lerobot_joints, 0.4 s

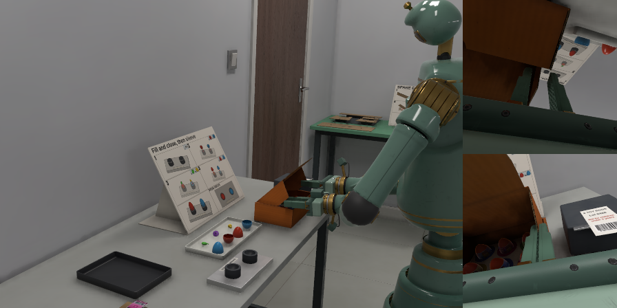R joints -2 5 -33 99 -73 -41 97, 488 -102 99, 100 -3 -9, -3 -100 -3, 1. L joints 34 27 -86 99 -29 -92 132, 475 92 89, 99 0 -11, -1 100 -3, 26. Torso joints 336. Base. Camera -40 1618 650, 42 -87 -24, -90 -44 2
{"right_j1.pos": -1.6, "right_j2.pos": 5.4, "right_j3.pos": -33.2, "right_j4.pos": 99.0, "right_j5.pos": -72.6, "right_j6.pos": -41.1, "right_j7.pos": 97.5, "right_grip.pos": 1, "left_j1.pos": 33.6, "left_j2.pos": 26.8, "left_j3.pos": -85.5, "left_j4.pos": 99.3, "left_j5.pos": -29.4, "left_j6.pos": -92.0, "left_j7.pos": 131.7, "left_grip.pos": 24, "t1.pos": 335.7, "forward.pos": 0.0, "left.pos": 0.0, "turn_left.pos": 0.0}

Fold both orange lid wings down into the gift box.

{"right_j1.pos": -1.6, "right_j2.pos": 5.5, "right_j3.pos": -33.1, "right_j4.pos": 98.8, "right_j5.pos": -72.9, "right_j6.pos": -41.0, "right_j7.pos": 97.9, "right_grip.pos": 0, "left_j1.pos": 43.7, "left_j2.pos": 50.9, "left_j3.pos": -90.7, "left_j4.pos": 122.9, "left_j5.pos": -15.9, "left_j6.pos": -74.5, "left_j7.pos": 120.8, "left_grip.pos": 24, "t1.pos": 336.3, "forward.pos": 0.1, "left.pos": 0.1, "turn_left.pos": 0.0}
